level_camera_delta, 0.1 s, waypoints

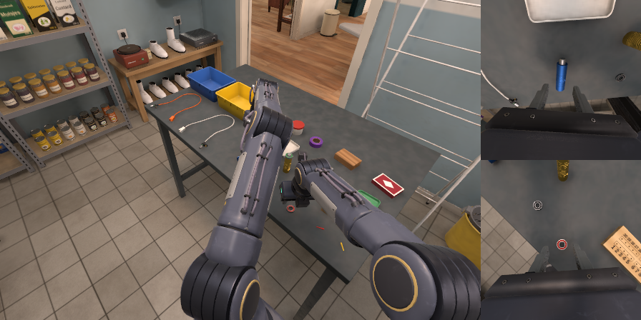R 170 646 453, -1 95 32, 100 0 5, 48. L 36 633 712, -22 97 -13, 48 -1 -88, 48. Camera 1513, 0 71 70, 100 0 0

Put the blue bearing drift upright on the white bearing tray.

R501506500500500500500 L499506501500501500500
